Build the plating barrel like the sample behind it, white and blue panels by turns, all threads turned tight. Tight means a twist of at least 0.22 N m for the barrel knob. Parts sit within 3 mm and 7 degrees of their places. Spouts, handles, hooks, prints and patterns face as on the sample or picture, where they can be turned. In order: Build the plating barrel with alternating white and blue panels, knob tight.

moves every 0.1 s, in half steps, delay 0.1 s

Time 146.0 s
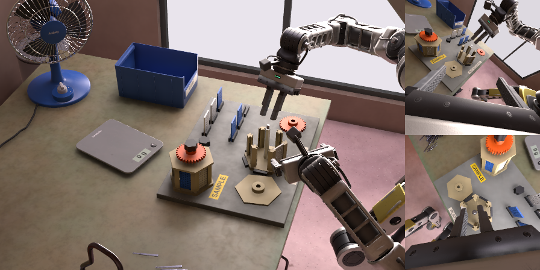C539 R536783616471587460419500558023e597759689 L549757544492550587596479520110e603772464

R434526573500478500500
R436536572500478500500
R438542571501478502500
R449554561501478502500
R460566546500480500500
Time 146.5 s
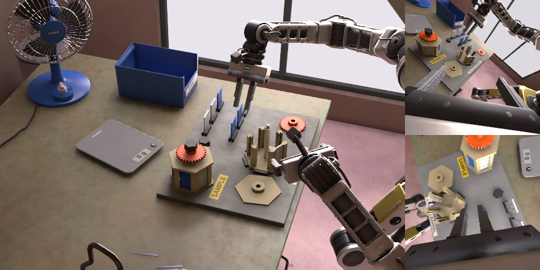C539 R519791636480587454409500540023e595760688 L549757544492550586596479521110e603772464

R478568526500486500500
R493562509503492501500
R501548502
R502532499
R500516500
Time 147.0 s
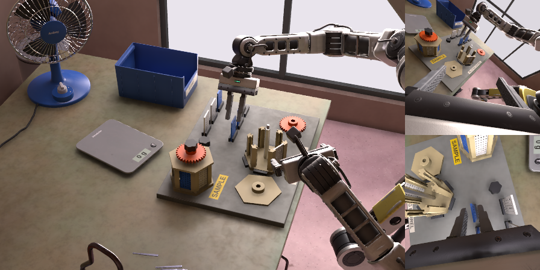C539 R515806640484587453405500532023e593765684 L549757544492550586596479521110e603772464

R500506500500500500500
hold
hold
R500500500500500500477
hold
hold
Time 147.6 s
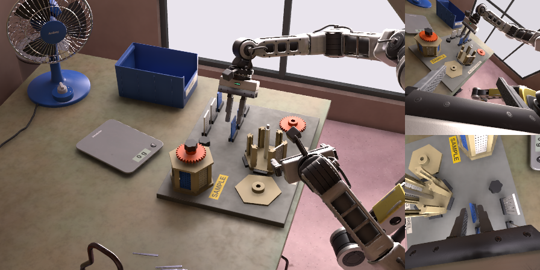C539 R515808640484587453405500532014e593766684 L549757544492550587596479521110e603772464

hold
R500496500
R500482500
R502462499500498500500
R510438494500492500500
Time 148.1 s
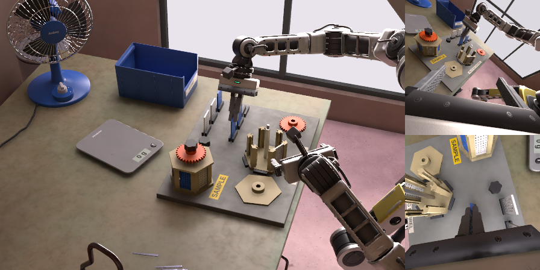C539 R515805640484587453405500531003e593765684 L549757544492550587596479520110e603772464

R520420486500486500500
R539414472500480500500
R555418459500476500500
R569428452500474500500
R576438447499474498500
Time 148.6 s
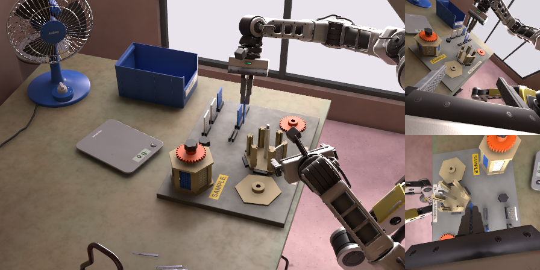C539 R525784633491587451401499516003e593759687 L549757544492550587596479520110e603772464

R580444445499474498500
R581452443497474499500
R580478445497472499500e499506496
R571508451499470498500e500516496
R544540470500476500500
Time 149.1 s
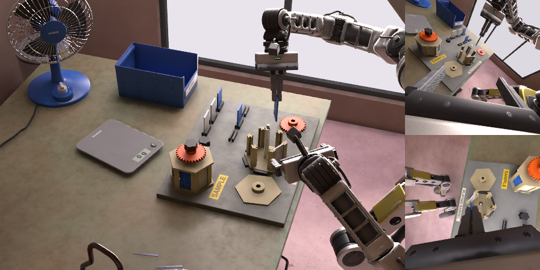C539 R546774619504587450400500491003e594757688 L549757544492550587596479520110e603772464

R515556488500484500500
R502552499499492498500
R500536500500496500500
R501518502
hold
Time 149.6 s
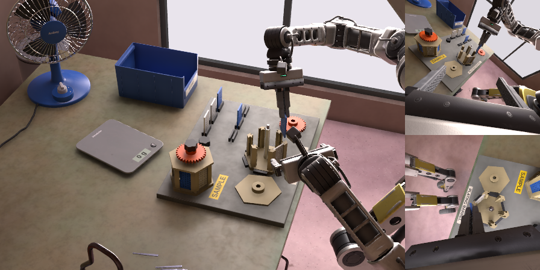C539 R550785616510587451402500480003e596761688 L549757544492550587596479520110e602772464

hold
R500500500
R500502500
R499510498
R499518498497500499500
R500526500
R500532500
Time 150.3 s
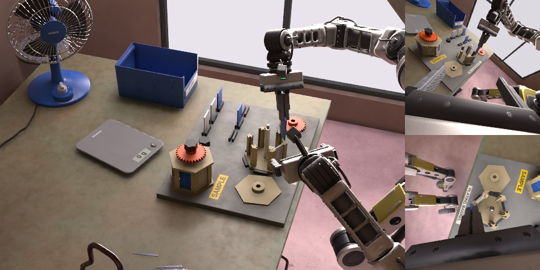C539 R550787616510587451402500480003e597761688 L549757544492550587596479520110e602772464

R500546500
R500556500
R500556500
R500548500
R500538500
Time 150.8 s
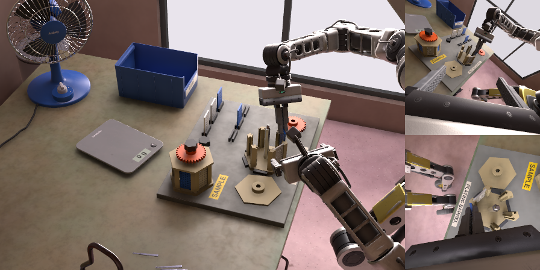C539 R550800616510586450402500480003e599764688 L549757544492550586596479521110e602772464

R500526500
R500512500
hold
hold
R500504500500500500520
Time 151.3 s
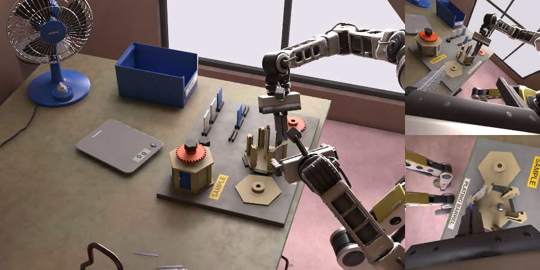C539 R550805616510586450402500480003e600766688 L549757544492550587596479520110e602772464

hold
hold
hold
R500488500
R500470500
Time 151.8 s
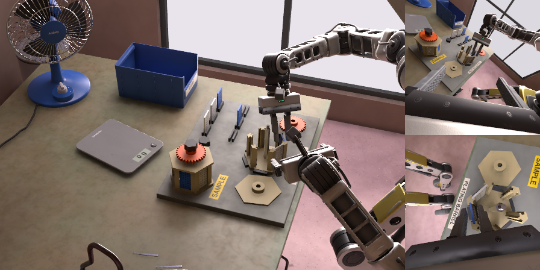C539 R550806616510586450402500480023e600766688 L549757544492550587596479520110e602772464

R497446503500504500500
R490422508500512500500
R478414526500522500500
R461426549502530499500
R448460570500532500500
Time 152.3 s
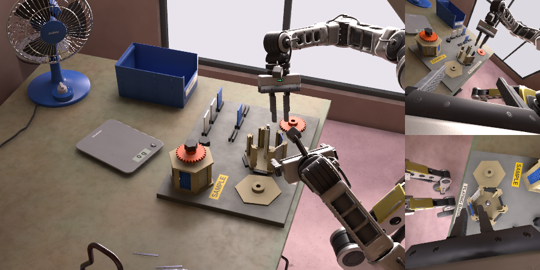C539 R547788620504586450400500492023e599760690 L549757544492550587596479520110e602772464

R438502582500530500500
R435532587500528500500
R437548587500524500500
R438550584501524502500
R441552581502524499500
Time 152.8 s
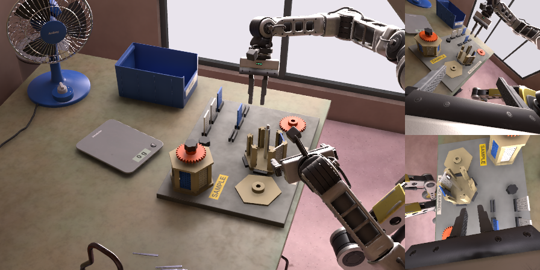C539 R530792642491586450402500518023e602756693 L549757544492550587596479521110e602772464

R451552568502520499500
R464554546503514501500
R480550525501510502500
R493540509
R499526503
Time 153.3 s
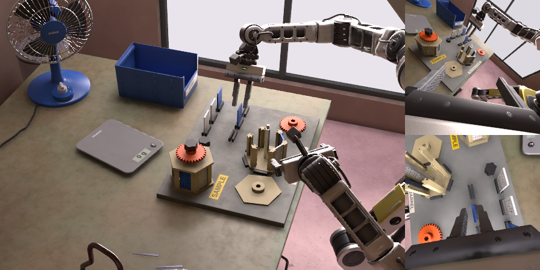C539 R520805655484586452405500532023e601760690 L549757544492550586596479521110e602772464

hold
hold
hold
hold
R500500500502500499477
hold
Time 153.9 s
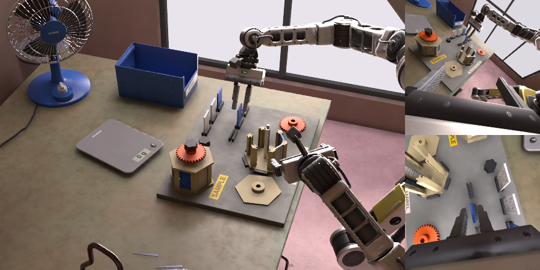C539 R520808655484587453405500532023e601761690 L549757544492550587596479521110e602772464

hold
hold
R499496498
R499482498
R502464495498502501500
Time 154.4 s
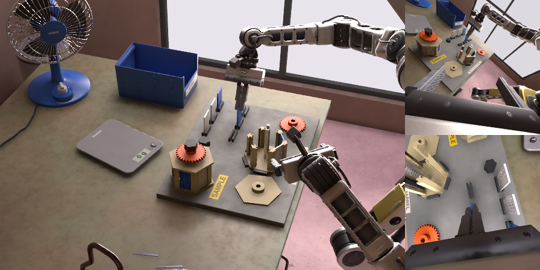C539 R520807655484587453405500532003e601761690 L549757544492550587596479520110e602772464

R508448476500514500500
R515442451500526500500
R521442427500534500500
R525446415498536501500
R527450410498538501500
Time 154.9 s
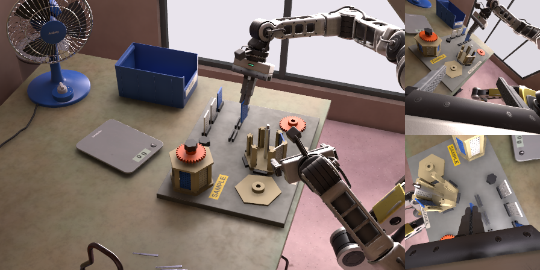C539 R524793643475587458413499550003e604755693 L549757544492550587596479520110e602772464

R526452413497538499500
R523460422499534498500
R518474437499528498500
R511496461500518500500
R505514485498510501500
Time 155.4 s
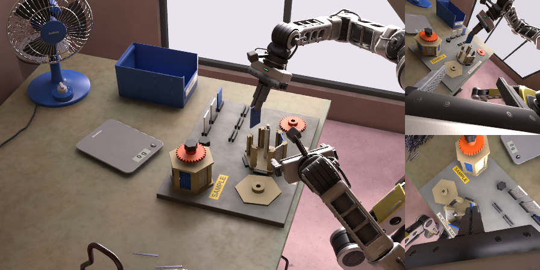C539 R530783623463587466432500573003e599756691 L549757544492550587596479520110e602772464

R501516497
hold
R500500500
hold
R500502500
R501510502502500499500
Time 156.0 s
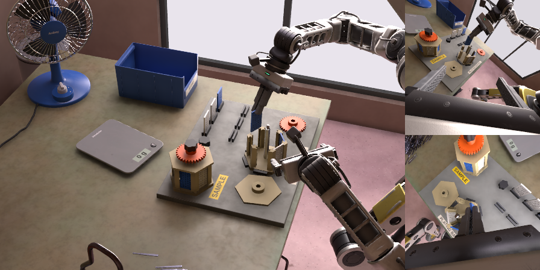C539 R530785622462586467434500575003e599758691 L549757544492550587596479520110e602772464

R503518501
R503526501
R500532500
R500546500499500498500
R498556501
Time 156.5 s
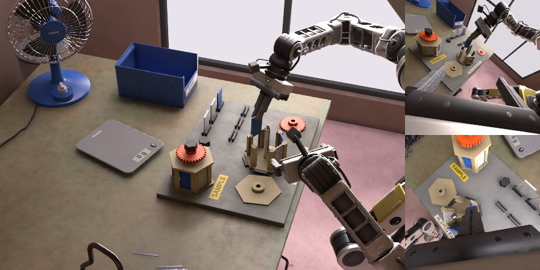C539 R530792623463587467434500575003e600758691 L549757544492550587596479521110e602772464

R500556500
R500548500
R500536500
R500526500
hold
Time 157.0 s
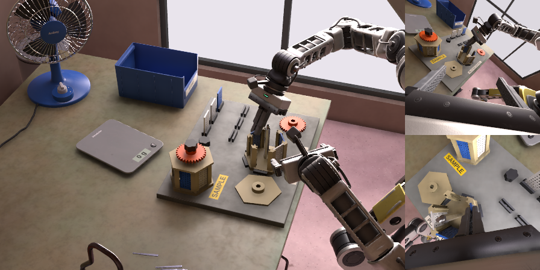C539 R530804623463587467434500575003e603762691 L549757544492550586596479521110e602772464

R500504500
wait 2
R500504500500500500520
hold
R500500500
hold
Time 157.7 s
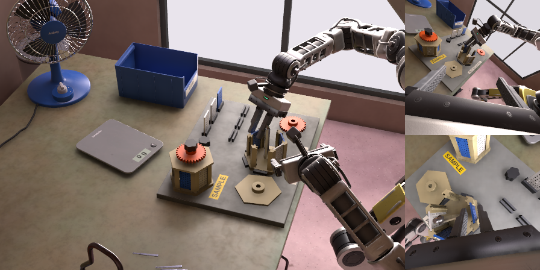C539 R530806623463587467434500575023e603763690 L549757544492550587596479520110e602772464

R500490500
R500474500
R485464510500492500500
R459468527500480500500
R437480542500472500500
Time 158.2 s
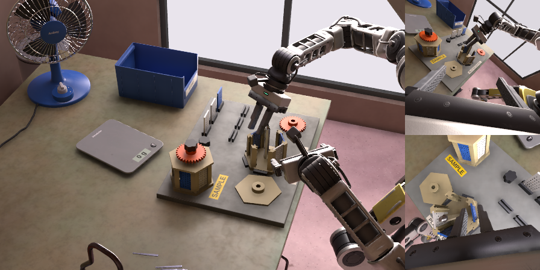C539 R529801623464587466432500573023e602761691 L549757544492550587596479520110e602772464

R423494551498468501500
R417502556498468501500
R415506557499466503500
R418506555499468503500
R424508553501470502500
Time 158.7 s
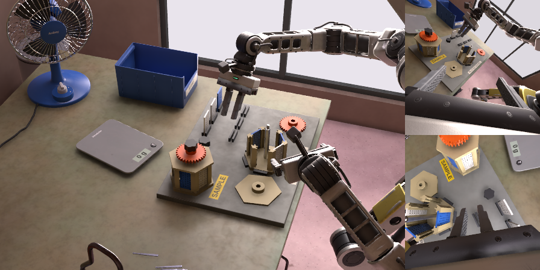C539 R509799637474586456414501551023e591764684 L549757544492550586596479521110e602772464

R438516544501474502500
R458528529501480502500
R477536518503488501500
R490534508
R497524503
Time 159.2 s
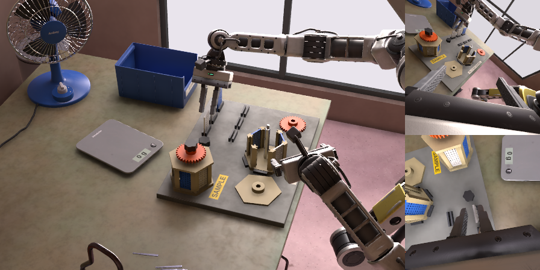C539 R495804646484586451405500532023e576763672 L549757544492550586596479521110e602772464

R501512502500500500500
hold
hold
R500500500500500500477
hold
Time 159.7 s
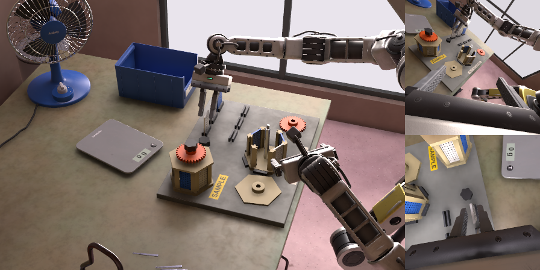C539 R495807646484586451405500531023e576764671 L549757544492550586596479521110e602772464

hold
hold
R500498500
R500484500
R503468497
R518454480500492500500
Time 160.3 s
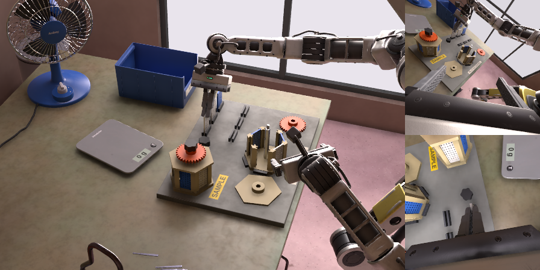C539 R495806647484586451405500531003e576763671 L549757544492550587596479520110e602772464

R536446460500480500500
R553448443500472500500
R565456430500470500500
R572460425499470498500
R571462423499470498500e508506503
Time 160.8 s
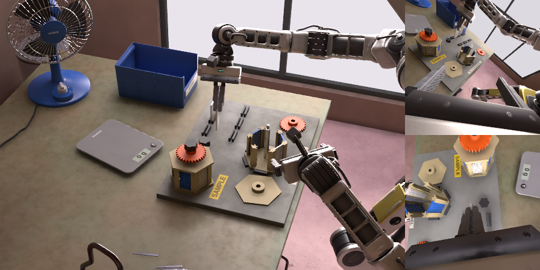C539 R506794635492586450401499514003e579762675 L549757544492550587596479520110e602772464

R570462426497470499500e503510497
R568464426497470499500
R561472436499472498500
R550480446500478500500
R530498467500486500500
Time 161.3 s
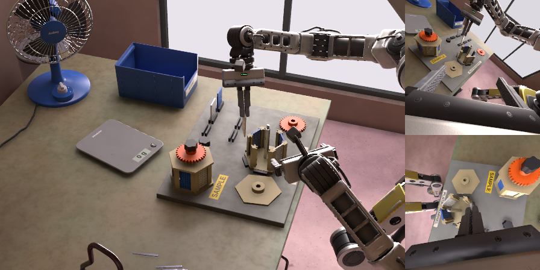C539 R524784616506586449401500487003e580763675 L549757544492550587596479520110e603772464

R512514487500492500500
R501516497
hold
hold
hold
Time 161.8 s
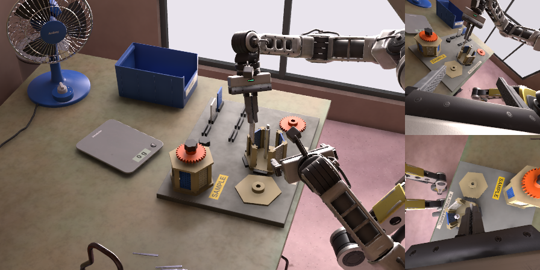C539 R528785611510586450402500480003e580765674 L549757544492550587596479520110e603772464

R501510502
R503520501
R502526499499498498500
R500532500
R500546500500500500500
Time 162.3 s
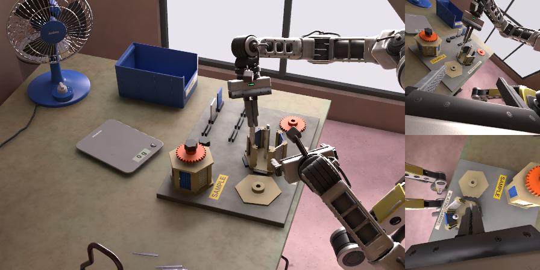C539 R528790611511586449402500480003e581766674 L549757544492550587596479521110e603772464

R500558500
R498556501
R500548500
R500536500
R500524500
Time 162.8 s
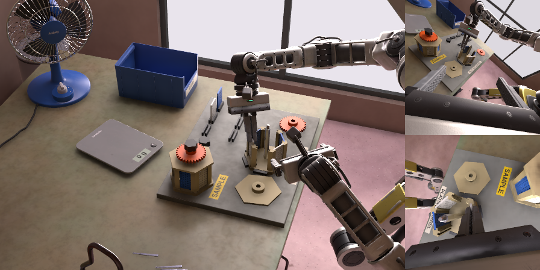C539 R528803611510586450402500480003e583770674 L549757544492550586596479521110e603772464

R500512500
hold
hold
R500504500500500500520
hold
hold
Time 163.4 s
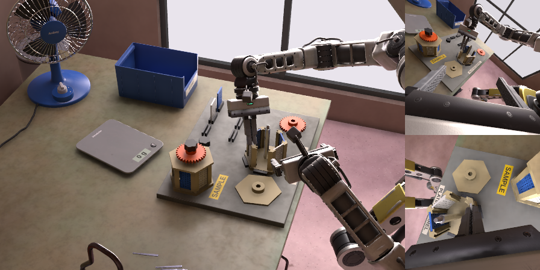C539 R528805611510586449402500480003e584771674 L549757544492550587596479520110e603772464

hold
R500496500
R500482500
R496468506500502500500
R482464531500512500500
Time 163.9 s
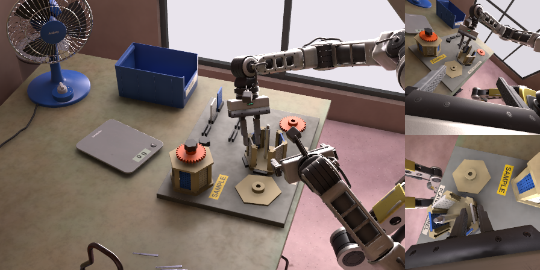C539 R528804611510586449402500480023e584771674 L549757544492550587596479520110e603772464

R467472560500520500500
R457486581500524500500
R451498590500526500500
R448504593500528500500
R447504596500528500500
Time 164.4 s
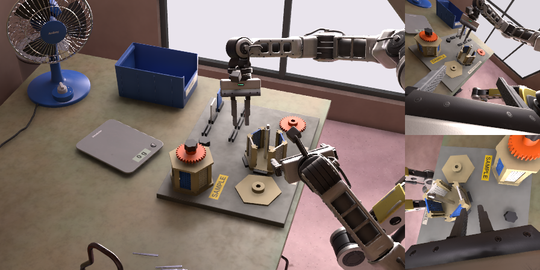C539 R519799627501586448400500497023e585766679 L549757544492550587596479520110e603772464

R447504596500526500500
R449504595501526502500
R451508590503526501500
R455510584502524499500
R466522561500518500500
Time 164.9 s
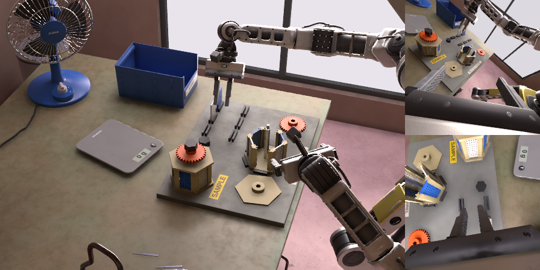C539 R505800653488585449402500522023e583762679 L549757544492550587596479521110e603772464

R480534536501512502500
R491536514503506501500
R498528505
R500516500
hold
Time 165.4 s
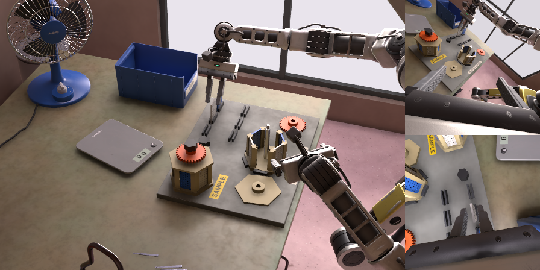C539 R500807662483586451405500532023e581762677 L549757544492550586596479521110e603772464

hold
hold
R500500500500500500477
hold
hold
hold
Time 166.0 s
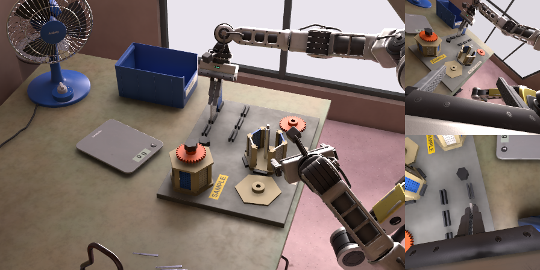C539 R500808662483586451405499532003e581762677 L549757544492550587596479521110e603772464

R499490498
R499474498500502500500
R505462496500510500500
R513460489500524500500
R522466479500534500500
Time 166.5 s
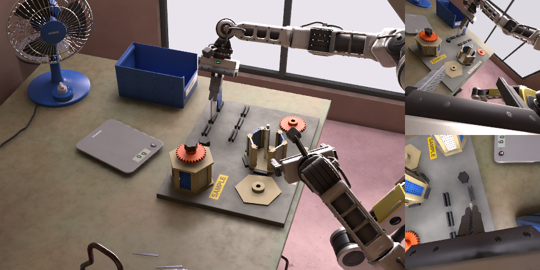C539 R501802661481586453407499537003e582761678 L549757544492550587596479520110e603772464

R528474472498536501500e556504538
R531478469498538501500
R533482468499538498500
R534482465499538498500
R536484465498538501500
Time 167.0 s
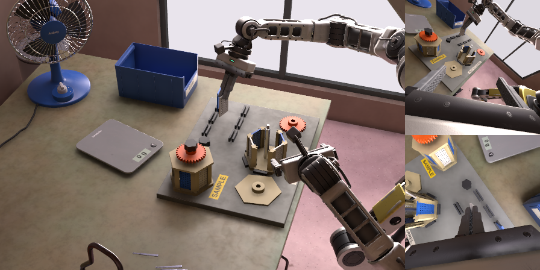C539 R509795654466586462425499566003e596760688 L549757544492550587596479520110e603772464

R537484464498538501500
R536484467497538499500
R536484467499538498500
R536484467500538500500
R537484468500538500500
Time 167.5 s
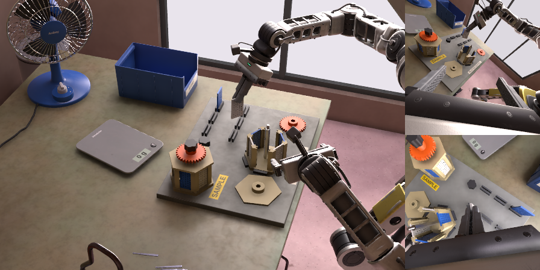C539 R518791644454586476452499588003e605753694 L549757544492550587596479520110e603772464

R537484468497540499500
R537484468499540498500
R537484468500538500500
R537484468500538500500
R537484468499540498500
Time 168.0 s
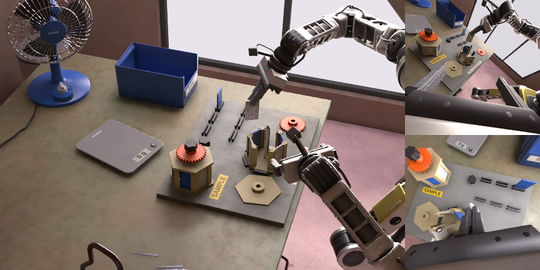C539 R529787636448585493486499599003e604754694 L549757544492550587596479520110e603772464

R537486468499540498500
R539486468500538500500
R538490470500536500500e451526461
R532494472500534500500e449510464
R522502481500528500500e462500474
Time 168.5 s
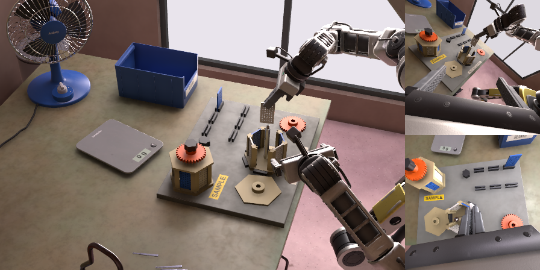C539 R539783628449585511521500598003e592763685 L549757544492550586596479521110e603772464

R512514491499518498500e483498489
R504518500499508498500e497498499
hold
R500502500
hold
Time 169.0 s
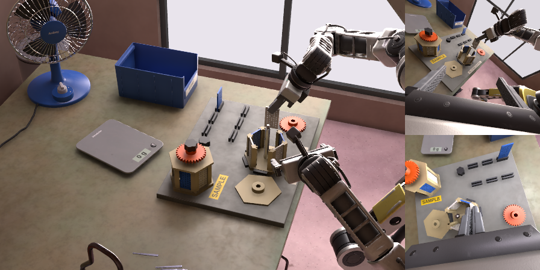C539 R541786626451586516532500595003e587763682 L549757544492550586596479521110e602773464

hold
R500510500
R500520500e507492508
R501526502e509486512
R501530502e510494509
R500546500e513506506
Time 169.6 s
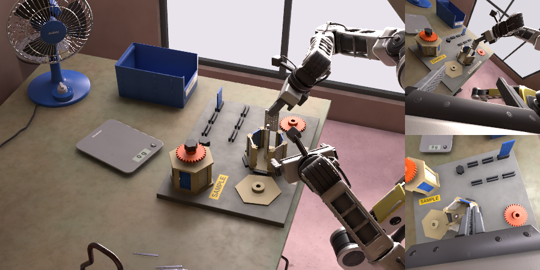C539 R541789626451586516532500595003e589762683 L549757544492550587596479520110e603772464

R500558500
R500556500
R500548500
R500536500
R500524500
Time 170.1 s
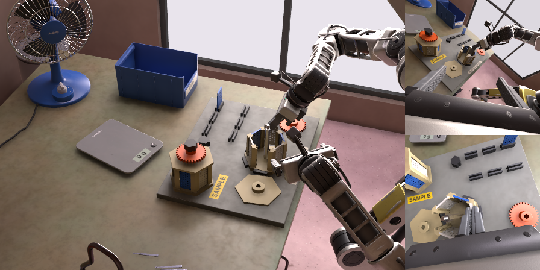C539 R541802626451586516532500595003e592765684 L549757544492550587596479520110e603772464

R502512499
hold
hold
R500504500500500500520
hold
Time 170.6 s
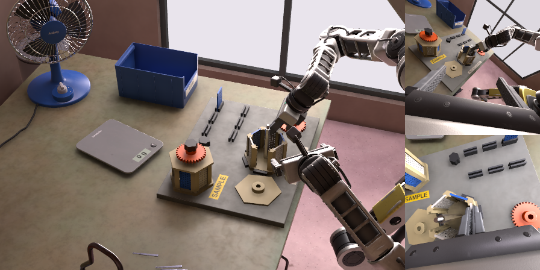C539 R541805626451585516532500595003e593765684 L549757544492550587596479520110e603772464

R500500500
hold
R500490500
R500474500
R494466507500490500500
